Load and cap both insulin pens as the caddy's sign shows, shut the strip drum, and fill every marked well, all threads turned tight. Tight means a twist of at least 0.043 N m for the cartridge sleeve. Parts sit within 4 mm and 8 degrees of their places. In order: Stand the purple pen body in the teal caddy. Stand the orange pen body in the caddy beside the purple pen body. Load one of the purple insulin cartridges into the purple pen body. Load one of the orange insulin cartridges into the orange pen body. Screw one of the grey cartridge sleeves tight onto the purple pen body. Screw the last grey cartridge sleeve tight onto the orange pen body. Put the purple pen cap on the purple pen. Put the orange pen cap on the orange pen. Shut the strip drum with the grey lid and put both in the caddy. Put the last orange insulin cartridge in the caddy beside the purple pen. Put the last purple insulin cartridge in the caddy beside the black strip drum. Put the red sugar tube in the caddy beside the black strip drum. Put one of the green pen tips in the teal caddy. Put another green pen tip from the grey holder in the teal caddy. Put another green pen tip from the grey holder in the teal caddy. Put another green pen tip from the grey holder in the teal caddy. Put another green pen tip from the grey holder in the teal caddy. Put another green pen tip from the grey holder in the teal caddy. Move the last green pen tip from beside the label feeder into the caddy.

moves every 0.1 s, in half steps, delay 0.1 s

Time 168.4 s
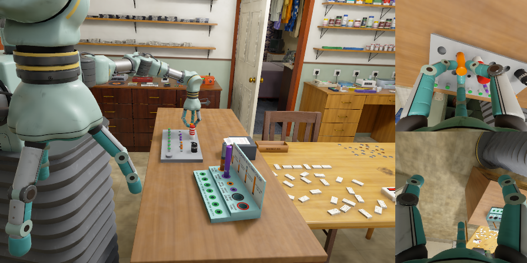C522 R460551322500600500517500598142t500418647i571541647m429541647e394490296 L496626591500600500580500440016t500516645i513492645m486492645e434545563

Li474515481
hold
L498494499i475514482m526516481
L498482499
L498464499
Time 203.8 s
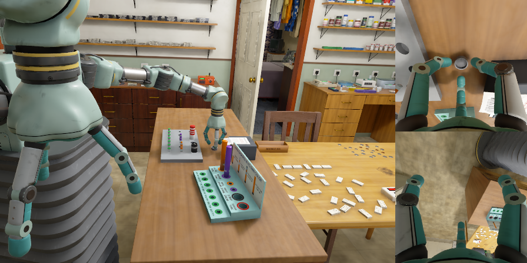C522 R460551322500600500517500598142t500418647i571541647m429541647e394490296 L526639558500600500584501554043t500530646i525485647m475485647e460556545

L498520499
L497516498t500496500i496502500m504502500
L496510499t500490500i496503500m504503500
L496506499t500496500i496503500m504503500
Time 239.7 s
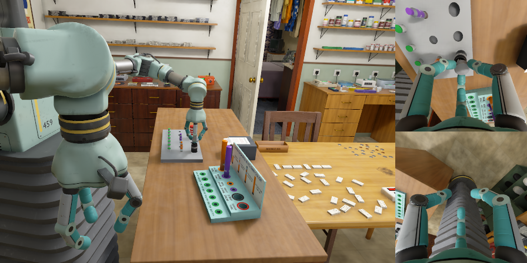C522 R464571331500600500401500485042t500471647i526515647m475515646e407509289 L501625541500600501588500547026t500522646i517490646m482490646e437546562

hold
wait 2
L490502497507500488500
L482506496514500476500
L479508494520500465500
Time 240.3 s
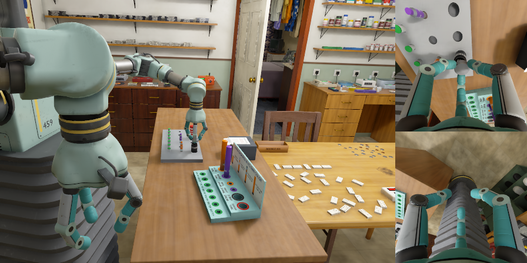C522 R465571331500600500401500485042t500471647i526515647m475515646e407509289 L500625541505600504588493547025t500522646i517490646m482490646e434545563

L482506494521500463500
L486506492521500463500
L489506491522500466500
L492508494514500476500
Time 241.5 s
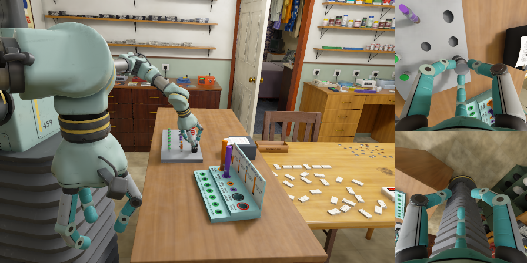C522 R464571331500600500401500485042t500471647i526515647m475515646e407509289 L500628541526595517584469544025t500522646i517490646m482490646e428546565

L506500505477500535500e544498486
L505500504477502535500
L504500501478502534500
L500500500486500524500
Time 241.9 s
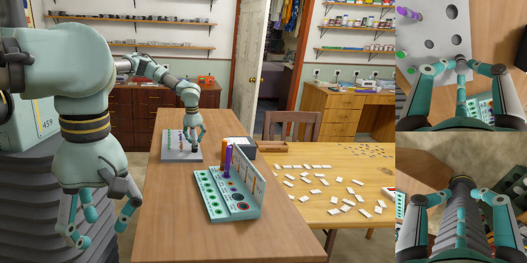C522 R464571331500600500401500485042t500471647i526515647m475515646e407509289 L500629542505600504588494546025t500522646i517490646m482490646e435545563

L498500499493500512500
hold
L496496499
hold
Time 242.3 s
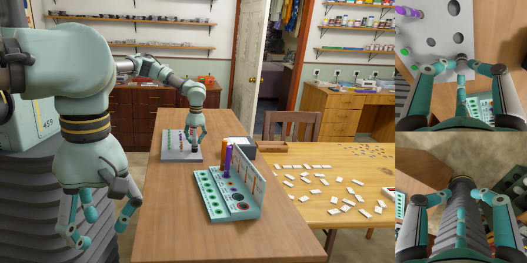C522 R464571331500600500401500485042t500471647i526515647m475515646e407509289 L500630541500600500589500546025t500522646i517490646m482490646e437546562

hold
hold
L498498499t500489495i487507493m515509492
L498502499t500481491i478513487m524514485
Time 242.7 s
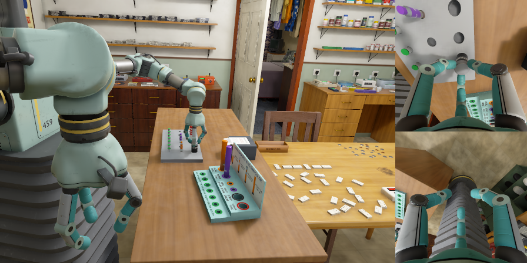C522 R464571331500600500401500485042t500471647i526515647m475515646e407509289 L500629541500600500589500546025t500522646i517490646m482490646e437546562

L496508499t500477488i473515482m528517480
L496510499
L496514499
L497518500
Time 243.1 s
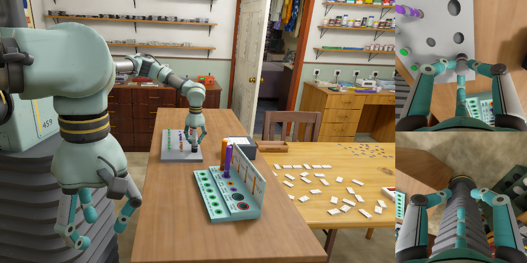C522 R464571330500600500401500485042t500471647i526515647m475515646e407509289 L500630541500600500589499546024t500522645i516491645m483490645e437546562

L497522500
L497524500
L496528499i473515482m527516482
L497498500
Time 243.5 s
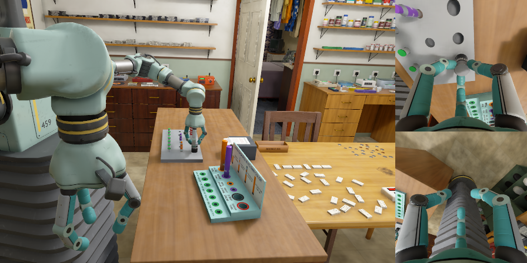C522 R464571330501600500401501485042t500471647i526515647m475515646e407509289 L500631541501600501588499547024t500521645i516491645m484490644e438546561

hold
L499498502
hold
hold
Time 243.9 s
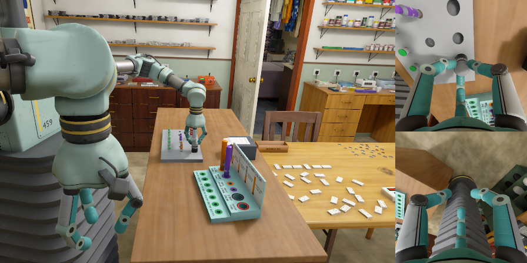C522 R465571331500600500401500485042t500471647i526515647m475515646e407509289 L501631541500600500589500546024t500521645i517492645m484489645e438546562

hold
L496486499t500479490i474513484m525517484
L496468499t500482492i477511487m521515487
L498442493500498500500t500484493i480510488m519514488
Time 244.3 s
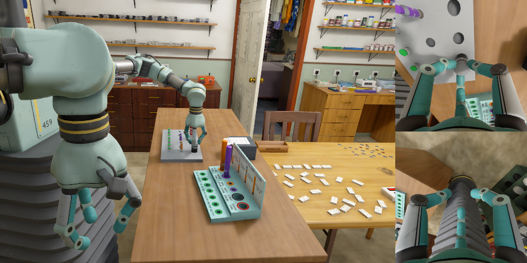C522 R464571331500600500401500485042t500471647i526515647m475515646e407509289 L500630541500600500589500546024t500522645i516491645m484489645e438546562

L504422485500496500500t500486494i482509490m518512490
L509404469500492500500t500486494i483509491m517511490
L516396454500490500500t500487495i484508492m517510491
L524396435500486500500i485508493m516510492
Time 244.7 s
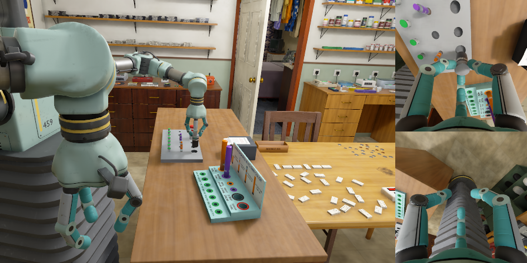C522 R464571331500600500401500485042t500471647i526515647m475515646e407509289 L502615537500600500587500550025t500522646i516491645m483490646e437543562

L532404418500482500500t500488495m516509492
L537414405500478500500i486508492m515509492
L542422396500474500500
L544428390500474500500i486507492e588470444
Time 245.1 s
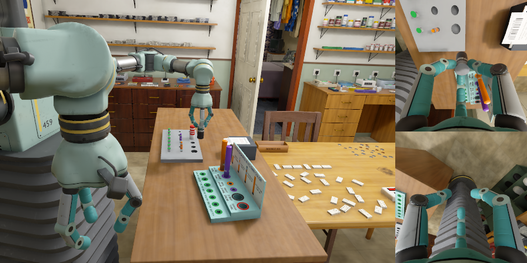C522 R464571331500600500401500485042t500471647i526515647m475515646e407509289 L508600522500600500580500560025t500522646i517491646m483489646e447539557

L544430387500472500500
L544434387500472500500
L542438386499472502500
L545448382499472502500
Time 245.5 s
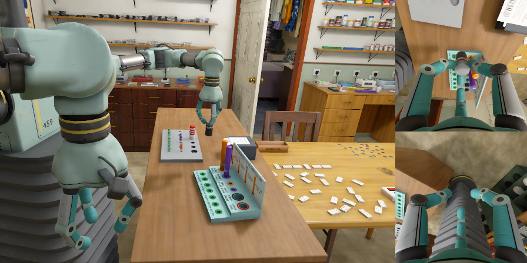C522 R464571331500600500401500485042t500471647i526515647m475515646e407509289 L516588503500600501569500572025t500522646i517491645m483489646e461534546

L547456379498472499500
L549470378498472499500
L549484378498472499500
L549502378500470500500
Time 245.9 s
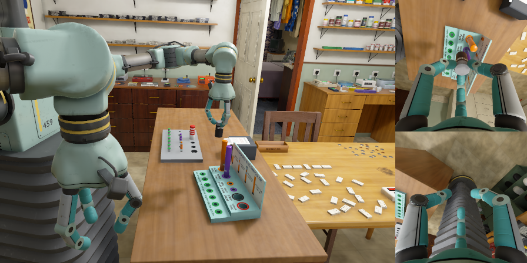C522 R464571330500600500401500485042t500471647i526515647m475515646e407509289 L525583482500600500556500583025t500522646i517491645m483489646e475531531

L547516379500470500500t500489495i487507493m515509492
L546532381500472500500
L544546387498474499500
L537566402500476497500
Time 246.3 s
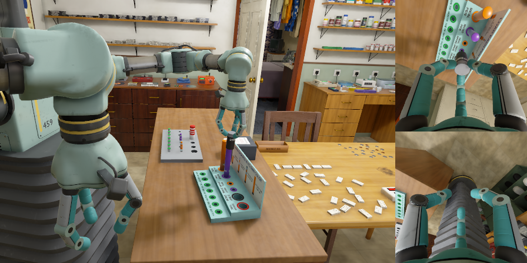C522 R464571330500600500401500485042t500471647i526515647m475515646e407509289 L534587461499600500541500591025t500522646i517491645m483489646e485534512

L533582419500480497500
L524598440500484497500
L515608458498488499500i487507494
L507606478
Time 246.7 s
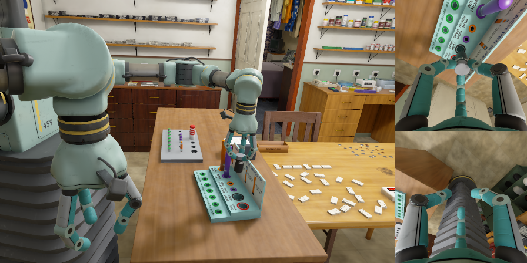C522 R464571330500600500401500485042t500471647i526515647m475515646e407509289 L539604448500600500531500595025t500522646i517491645m483489646e489545499

L502596491
L498576499
L499556502
L498530503
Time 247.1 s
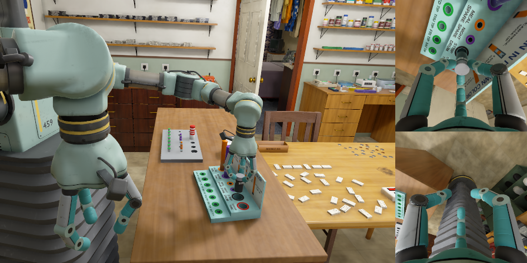C522 R464571330500600500401500485042t500471647i526515647m475515646e407509289 L539619447500600500529500596025t500522646i517491646m483489646e489554497

L499512502
hold
L496498502
hold
hold
